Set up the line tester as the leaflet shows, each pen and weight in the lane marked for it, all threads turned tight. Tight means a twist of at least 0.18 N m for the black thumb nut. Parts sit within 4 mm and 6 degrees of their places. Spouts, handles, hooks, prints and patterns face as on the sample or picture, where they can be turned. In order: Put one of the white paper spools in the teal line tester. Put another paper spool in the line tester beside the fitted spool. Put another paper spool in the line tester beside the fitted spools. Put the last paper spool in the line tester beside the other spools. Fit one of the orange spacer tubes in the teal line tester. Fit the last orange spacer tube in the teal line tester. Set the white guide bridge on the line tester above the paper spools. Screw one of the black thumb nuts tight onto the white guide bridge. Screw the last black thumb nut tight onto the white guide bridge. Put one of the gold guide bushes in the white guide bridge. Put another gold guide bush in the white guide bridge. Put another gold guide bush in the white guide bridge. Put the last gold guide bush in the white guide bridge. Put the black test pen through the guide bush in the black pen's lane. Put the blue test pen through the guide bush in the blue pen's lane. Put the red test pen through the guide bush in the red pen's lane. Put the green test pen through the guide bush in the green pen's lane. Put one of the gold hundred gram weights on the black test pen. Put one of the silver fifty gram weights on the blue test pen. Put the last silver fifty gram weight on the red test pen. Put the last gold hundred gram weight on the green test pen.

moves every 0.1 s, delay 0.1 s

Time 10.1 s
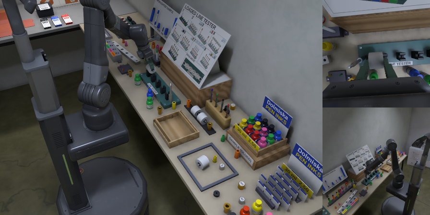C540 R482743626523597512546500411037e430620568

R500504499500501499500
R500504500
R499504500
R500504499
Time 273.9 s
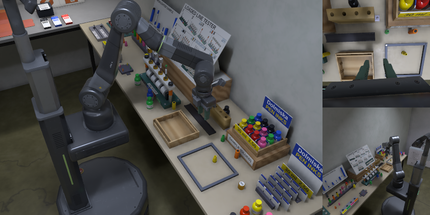C540 R545733506507600505549501413037e466628533

R527516447498501502500
R527516447498502502500
R527516447498502502500
R527515448498501502500
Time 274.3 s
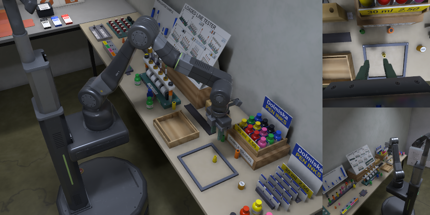C540 R557740483504600503547501412037e482639521

R527515448498501501500
R527516448499501501500
R526517449499501501500
R524518452499501500500
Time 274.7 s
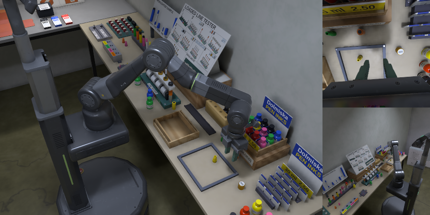C540 R569747460501600501546501411037e496657508

R519517462
R512515476
R506510489
R502504496
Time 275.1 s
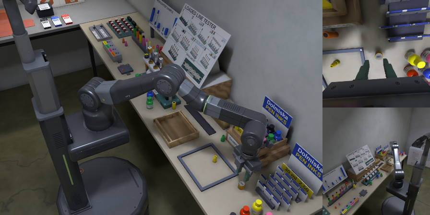C540 R578755444500600501545501411037e505676498

hold
hold
hold
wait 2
R497498501
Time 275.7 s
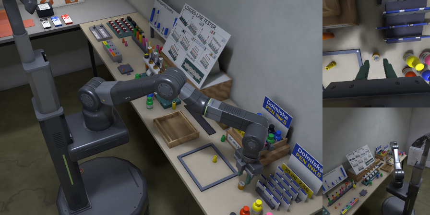C540 R579756443500600500545500411037e506678497

hold
R498498501
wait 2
R499506500
R499515500
